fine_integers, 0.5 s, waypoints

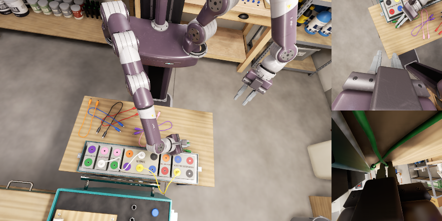R 487 213 19, -26 74 -62, -95 -32 1, 10. L 342 385 292, 39 -24 -89, -55 -84 -2, 30. Base. Camera 706 28 873, -42 6 -90, -8 99 11
48652,21298,1851,-19855,14352,9747,1038,34171,38482,29220,28210,-8436,6844,2995,0,0,0

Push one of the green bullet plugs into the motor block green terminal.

48530,20639,8802,-19848,14317,9712,39,34163,38479,29229,28162,-8428,6844,4396,17,8,-5
